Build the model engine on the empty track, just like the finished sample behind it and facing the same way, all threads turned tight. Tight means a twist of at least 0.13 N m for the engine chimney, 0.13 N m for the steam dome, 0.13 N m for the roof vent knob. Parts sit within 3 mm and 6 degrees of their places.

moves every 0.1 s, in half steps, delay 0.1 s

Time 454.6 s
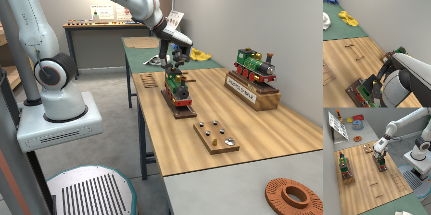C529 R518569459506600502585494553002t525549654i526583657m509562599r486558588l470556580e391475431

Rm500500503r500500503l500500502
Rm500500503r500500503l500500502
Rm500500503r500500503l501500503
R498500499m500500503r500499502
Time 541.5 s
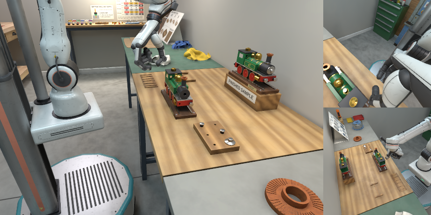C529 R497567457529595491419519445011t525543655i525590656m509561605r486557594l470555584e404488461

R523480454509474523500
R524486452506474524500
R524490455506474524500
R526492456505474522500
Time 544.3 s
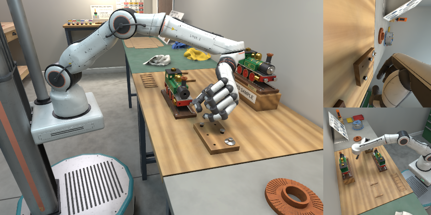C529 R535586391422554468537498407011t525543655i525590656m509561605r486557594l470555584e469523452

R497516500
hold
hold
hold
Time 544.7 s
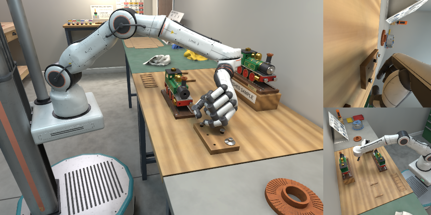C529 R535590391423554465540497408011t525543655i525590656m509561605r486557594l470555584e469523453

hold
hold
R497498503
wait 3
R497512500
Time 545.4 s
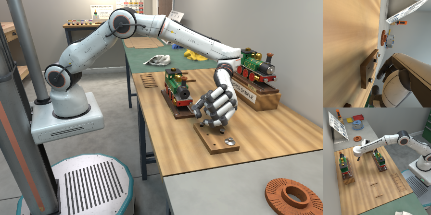C529 R535590391424554465540497408011t525543655i525590656m509561605r486557594l470555584e469523453

R498524499
R498526499
R499516502
R499508502
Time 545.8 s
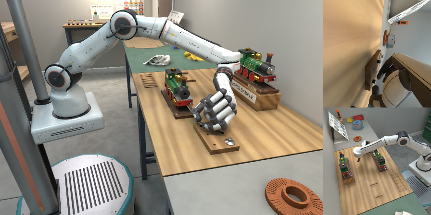C529 R535594391423554465540497408011t525543655i525590656m509561605r486557594l470555584e470525453

hold
R497500500
Rt502500500
Rt502502500i501497500
Rt502505500i501495500
hold
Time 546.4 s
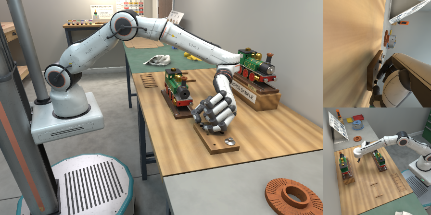C529 R535595391424554465540497408010t523544655i525589656m509561605r486557594l470555584e471525453

Rt501504500i500495500
Rt501503500i500495500
Ri500495500
Rt501499500i500499500
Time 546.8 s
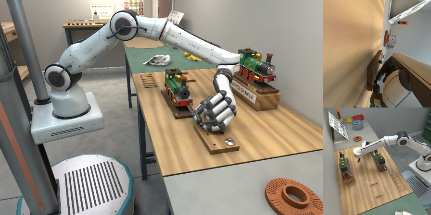C529 R535595391424554465540497408003t523548655i525583657m509562605r486557594l470555584e470525453

Rt501500499i500498499m500500499r500500498l500500499
Rt501501499m500500496r500500496l500501497
R497492500t501502499i500497499m500500495r500500496l501500496
R497484500m500500496r500501496l501501496
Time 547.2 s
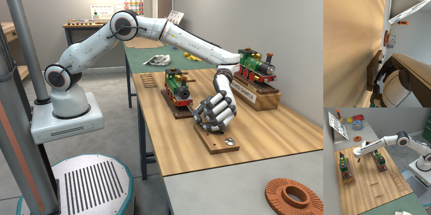C529 R535595391424554465540497408003t524548654i525582657m509562602r486557591l470556582e470525453

R497476500m500500496r500501497
R497476500
R497474503500498503500
R496468507503496505500t500503500r500501498l500500499
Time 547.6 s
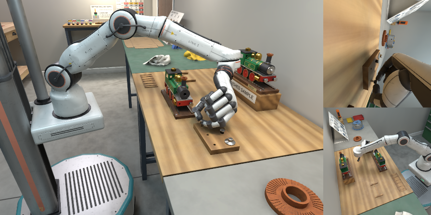C529 R535591391424554465540498408002t524548654i526582657m509562598r486558588l470557579e469523453

R494456516507492511500
R494442523512486517500
R491434529513482522500
R490424531516480524500
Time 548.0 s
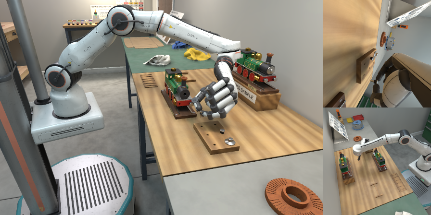C529 R534582394422550463546505411002t524548655i526582657m509562597r486558586l470557578e467520454

R489424532516478524500
R489422532516478524500
R489422532515478526500
R489422532515478526500
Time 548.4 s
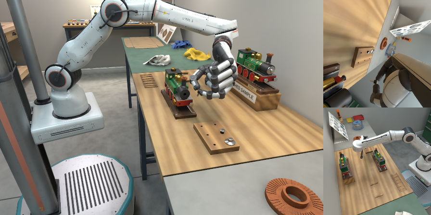C529 R532563401420539454558528423002t524548655i526582657m509562597r486558586l470557578e460512458

R489426532515478526500
R489432532514478524500
R486444533514478524500
R483458533514478524500
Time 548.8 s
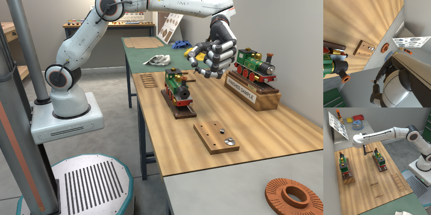C529 R530549407423530444563545437002t524548655i526582657m509562597r486558586l470557578e456509460

R479474535514478524500
R477488533514478524500
R476498532512478523500
R476500532512478523500
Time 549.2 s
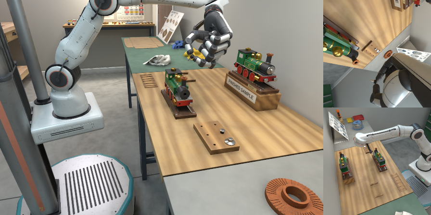C529 R527543414429523433563562454002t524548655i526582657m509562597r486558586l470557578e450504463

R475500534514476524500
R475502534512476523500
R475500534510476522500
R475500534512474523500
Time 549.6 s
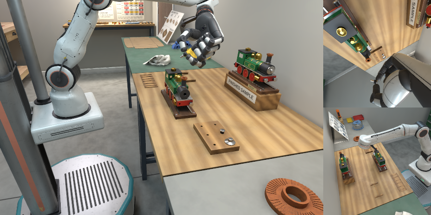C529 R522543421440516421556578473002t524548655i526582657m509562597r486558586l470557578e442499466

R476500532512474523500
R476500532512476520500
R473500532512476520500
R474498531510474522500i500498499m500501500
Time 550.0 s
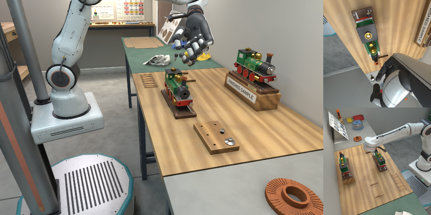C529 R519543427453514413547588489000t524550654i526580656m509562597r486558586l470557578e436496467

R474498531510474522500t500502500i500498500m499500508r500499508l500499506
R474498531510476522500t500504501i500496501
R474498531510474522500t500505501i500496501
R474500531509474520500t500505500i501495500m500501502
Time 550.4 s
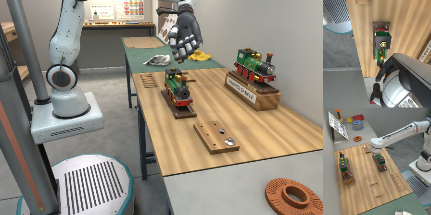C529 R514543434470514406532595504000t524552655i526579657m509561604r486557593l469556583e428493467

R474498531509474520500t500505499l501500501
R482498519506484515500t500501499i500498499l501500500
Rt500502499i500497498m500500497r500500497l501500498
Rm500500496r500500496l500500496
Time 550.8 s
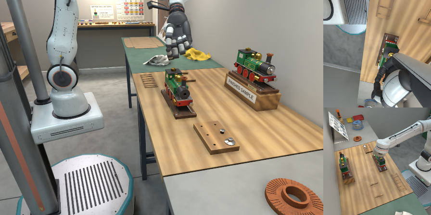C529 R510543440486516402515598514000t524557655i526575657m509562605r486557594l470556584e421491467

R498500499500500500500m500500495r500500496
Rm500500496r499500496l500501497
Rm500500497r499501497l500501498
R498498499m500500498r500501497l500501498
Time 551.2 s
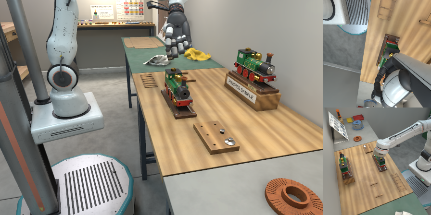C529 R510543440487516402515598514000t524557655i527574657m509562600r486557589l470556580e421491467

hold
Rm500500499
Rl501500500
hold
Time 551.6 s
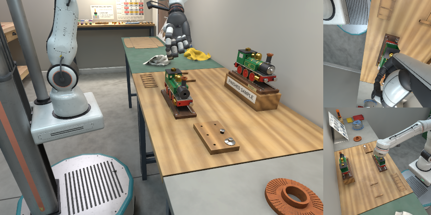C529 R510543440486516402515598514000t524557655i527574657m509562598r486558586l469557578e421491467

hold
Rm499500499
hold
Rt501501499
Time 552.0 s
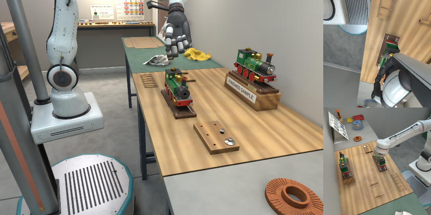C529 R510543440486516402515598514000t524557655i527574657m509562597r486558586l470557578e421491467

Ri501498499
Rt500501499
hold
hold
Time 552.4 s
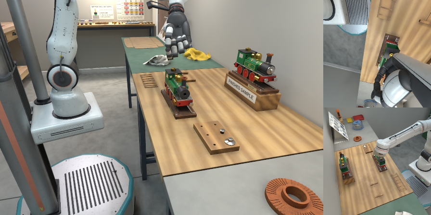C529 R510543440486516402515598514000t525556654i527574657m508562597r486558586l470557578e421491467

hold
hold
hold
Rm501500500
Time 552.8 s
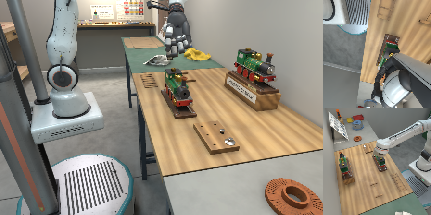C529 R510543440486516402515598514000t524556654i527574657m508562597r486558586l470557578e421491467

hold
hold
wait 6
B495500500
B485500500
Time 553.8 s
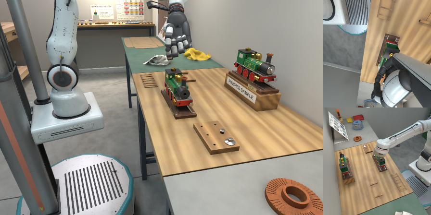C529 R510543440486516402515598514000t524556654i527574657m509562597r486558586l470557578e421491467

B471500500
B458500499
B448500499
B442500500
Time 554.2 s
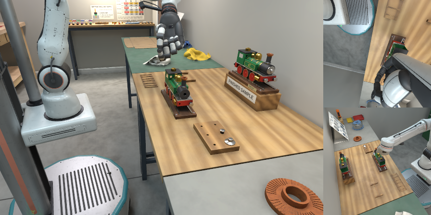C529 R497543434486516402515598513000t524556654i527574657m509562597r486558586l470557578e405491459

B440500500
B441500499
B445500499
B453500500
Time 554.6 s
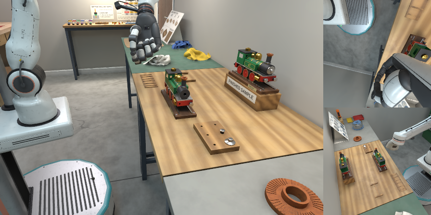C529 R476543423486516402515598514000t524556654i527574657m509562597r486558586l470557578e387491451

B464500500
B477500499
B490500500
hold
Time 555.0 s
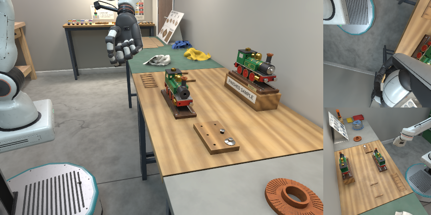C529 R461543416486516402516598514000t524556654i527574657m509562597r486558586l470557578e372491444

hold
hold
hold
R490504502500502497500
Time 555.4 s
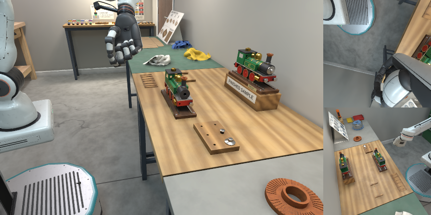C529 R461543416486516402515598514000t524556654i527574657m509562597r486558586l470557578e372491444

R482512506501504496500t500498500i500502500m500500502r500500501l500500501
R473522511501504493500t500491500i499510500m500500503r500500503l501499503
R467528514502506491500t500487502i498515500m500500503r499501505l500498506
R459538521503510487500t500489501i497513500m499500507r499501504l501498504
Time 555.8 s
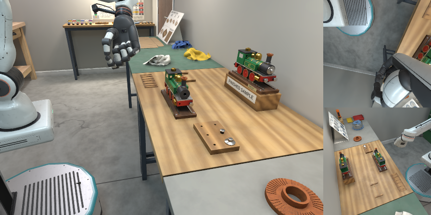C529 R457547418484516403520597513000t524551654i527581656m509562599r486558589l470556580e368490443

R454546524503512484500t500494500i498507500r500500503l500500503
R446556528504514483500m500500503r500499502
R442566532505516481500m500500501
R443570533508518481500r500499501
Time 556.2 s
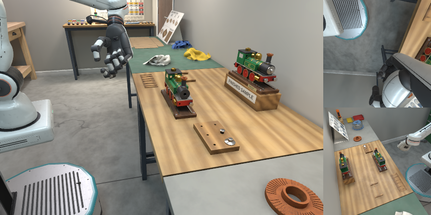C529 R446559424477521405533594512013t524542655i524591657m509562605r486558593l470556585e362488442

R447572532508520481500
R449574530508522481500
R449574530508522481500
R450574531507522482500
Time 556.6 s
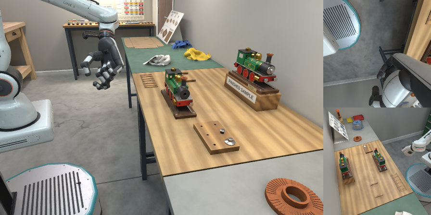C529 R436573431468527409546588511013t524542655i524591657m509562605r486557594l470556585e359488441

R453574528507524482500
R454576527506526484500
R453580528506526484500
R456578528506528484500
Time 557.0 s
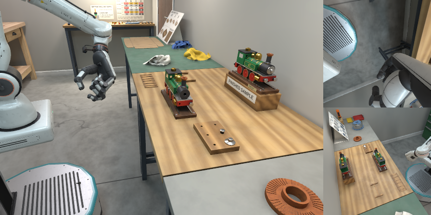C529 R423593439455536419559581503013t524542655i524591657m509562605r486557594l470556585e360488443

R455576525504530485500
R455578522503530487500
R455580522502532486500
R456578521500534484500
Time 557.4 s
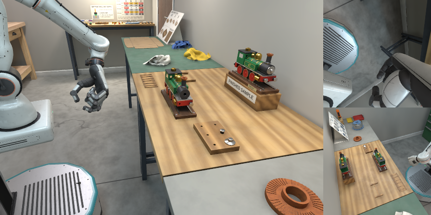C529 R414609445443541429566575491013t524542655i524591657m509562605r486557594l470556585e364489446

R458576519499534486500
R459576518497534487500
R463572516497534487500
R467568514496532486500
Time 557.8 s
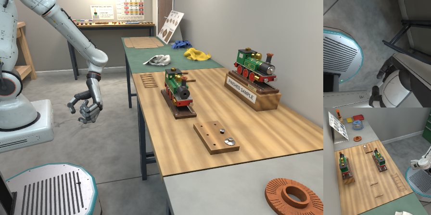C529 R403628451430546446568567470013t524542655i524591657m509562605r486557594l470556585e375493455

R466570513493534486500
R468566513493532486500
R471566510492532488500
R472566508492532488500
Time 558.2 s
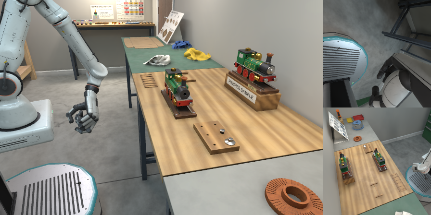C529 R396642455423550459564559452013t524542655i524591657m509562605r486557594l470556585e383498462

R474566509490532487500
R477562509489532485500
R479564506489532485500
R482564506489530485500
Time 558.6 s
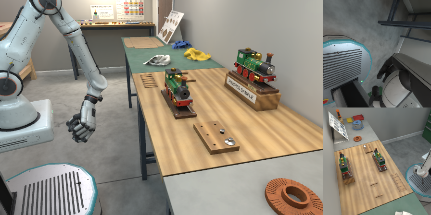C529 R390657458420554474555549432013t524542655i524591657m509562605r486557594l470556585e393507471

R482566506489530485500
R483564504490528484500
R483566504488530483500
R486564504487530484500
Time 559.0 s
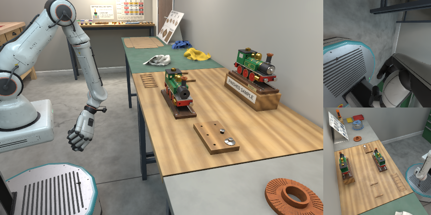C529 R386672460421560487542537417013t524542655i524591657m509562605r486557594l470556585e402518478

R487566503487530484500
R490566502486528483500
R490566502486528483500
R490568502487528481500
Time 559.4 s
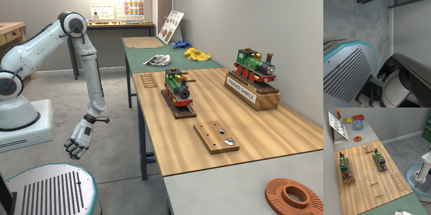C529 R384688461427568497526523406013t524542655i524591657m509562605r486557594l470556585e409531485

R492568501487528481500
R493568499487528481500
R493566499488526483500
R493560499490524484500
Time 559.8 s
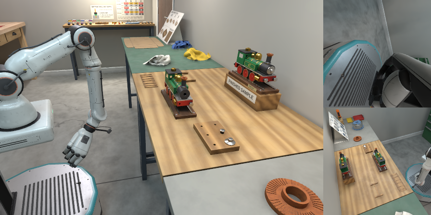C529 R382706462438578504504508400013t524542655i524591657m509562605r486557594l470556585e414548491

R496554499490522484500
R498544499492518488500
R498536499495514491500
R498526499496510492500
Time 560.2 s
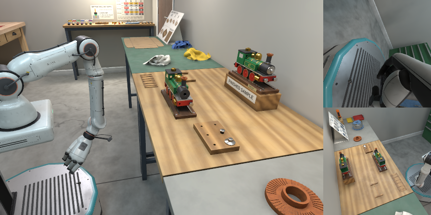C529 R382717462446584506491502400013t524542655i524591657m509562605r486557594l470556585e416556492

R498518499497506495500
R500508500498504496500
hold
hold
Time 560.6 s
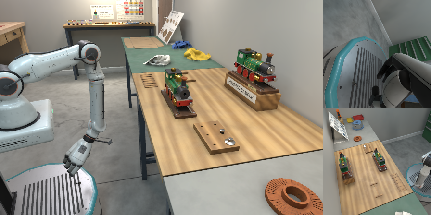C529 R382721463451587507485499401013t524542655i524591657m509562605r486557594l470556585e416561493

hold
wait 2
R501500498
R501502498
hold
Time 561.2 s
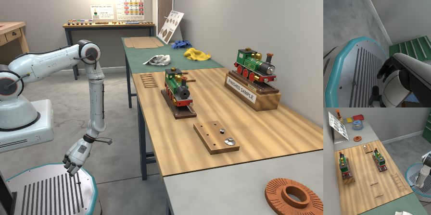C529 R382721462451587507485500401013t524542655i524591657m509562605r486557594l470556585e416560493

hold
hold
R500510500499500494500
R500520500496498489500
R497528500494498485500
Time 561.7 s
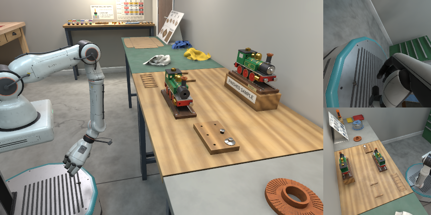C529 R382723463452588507485500401013t524542655i524591657m509562605r486557594l470556585e416561494

R497532500494500482500
R497534500494500479500
R499534502494498479500
R499534502494498479500
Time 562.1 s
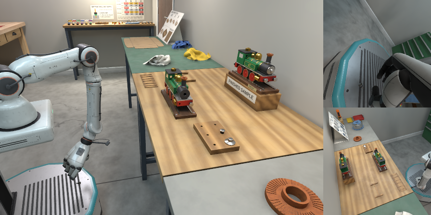C529 R382730462464593502485497401013t524542655i524591657m509562605r486557594l470556585e411567500

R500534500494498482500
R500534500494498482500
R499534502494500482500
R497530500496500489500
